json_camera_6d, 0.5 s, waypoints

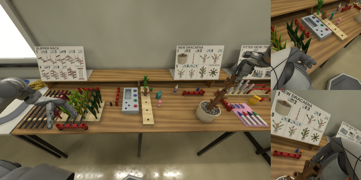R 552 -66 560, -1 72 70, 47 -61 64, 19, tips 15 30 134, 26 68 135, 6 63 135, -11 47 60. L -357 150 513, 38 92 6, -37 21 -90, 104, tips 9 10 133, 25 -112 135, 7 -113 135, -11 -113 131. Base. Camera 715, 0 -73 -69
{"right": {"position": [0.552, -0.066, 0.560], "rotation": [-0.882, -0.338, 0.329, 0.472, -0.610, 0.636], "gripper": 0.019, "thumb": [0.015, 0.030, 0.134], "index": [0.026, 0.068, 0.135], "middle": [0.006, 0.063, 0.135], "ring": [-0.011, 0.047, 0.060]}, "left": {"position": [-0.357, 0.150, 0.513], "rotation": [0.847, -0.320, -0.425, -0.373, 0.214, -0.903], "gripper": 0.104, "thumb": [0.009, 0.010, 0.133], "index": [0.025, -0.112, 0.135], "middle": [0.007, -0.113, 0.135], "ring": [-0.011, -0.113, 0.131]}, "base": [0.000, 0.000, 0.000]}

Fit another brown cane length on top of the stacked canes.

{"right": {"position": [0.553, -0.053, 0.573], "rotation": [-0.883, -0.340, 0.325, 0.470, -0.613, 0.635], "gripper": 0.004, "thumb": [0.016, 0.043, 0.131], "index": [0.024, 0.060, 0.133], "middle": [0.006, 0.059, 0.134], "ring": [-0.011, 0.047, 0.060]}, "left": {"position": [-0.357, 0.150, 0.512], "rotation": [0.847, -0.320, -0.425, -0.373, 0.214, -0.903], "gripper": 0.104, "thumb": [0.009, 0.010, 0.133], "index": [0.025, -0.112, 0.135], "middle": [0.007, -0.113, 0.135], "ring": [-0.011, -0.113, 0.131]}, "base": [0.000, 0.000, 0.000]}
